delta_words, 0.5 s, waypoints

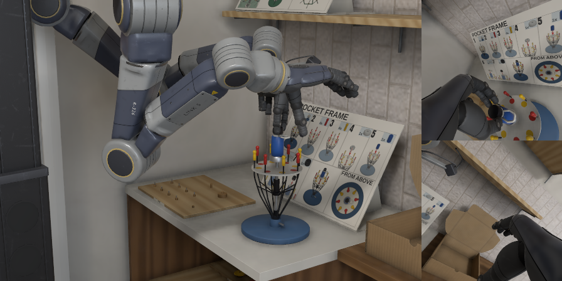R 217 220 1126, 50 82 28, 72 -57 39, 96, tips 15 -12 123, 21 106 124, 4 106 125, -13 107 122, -28 104 102. L 168 321 1437, 0 100 0, -24 0 -97, 24, tips 15 -26 124, 24 -65 125, 6 -66 125, -10 -40 66, -22 -39 60. Base. Camera 597, 0 24 97, 100 0 0

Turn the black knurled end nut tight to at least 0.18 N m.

R right 0 tipaway 0 L left 2 up 1 near 2 ccw 7 close 22t503469489i498514495m500514494r500500497l501500498 B500500500
